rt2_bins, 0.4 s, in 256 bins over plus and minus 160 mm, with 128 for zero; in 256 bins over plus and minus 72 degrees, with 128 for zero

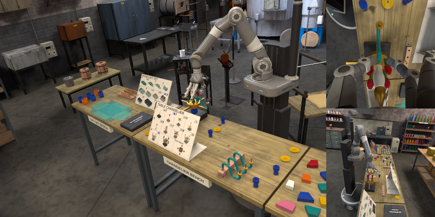R 418 -291 1100, 7 6 -100, 98 17 8, 26, tips 0 -25 175, 30 113 167, 0 24 178, -30 119 163. Base. Camera 1508 1206 1958, -40 -79 -46, -85 51 -14

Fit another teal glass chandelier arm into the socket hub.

0 145 183 144 128 128 129 209 128 127 128 128 130 126 128 128 128 128 130 126 128 128 128
